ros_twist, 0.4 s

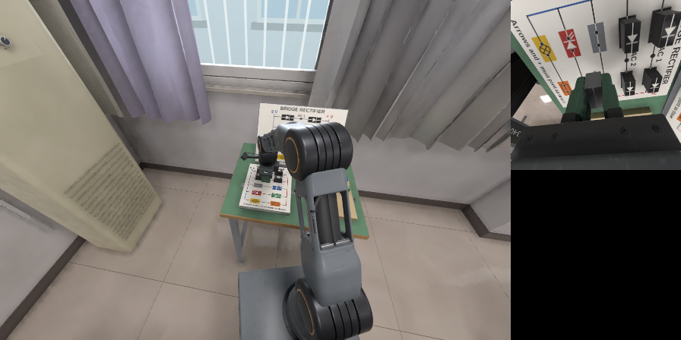R 534 58 921, 0 -1 -100, 96 -27 0, 18. Base. Camera 19 159 1529, 68 -7 -73, -10 -99 0

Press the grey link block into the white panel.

twist: {linear: {x: 0.043, y: 0.068, z: -0.080}, angular: {x: 0.00, y: 0.00, z: 0.00}}
gripper: {position: 0.009}
cmd_vel: {linear: {x: 0.000, y: 0.000}, angular: {z: 0.000}}
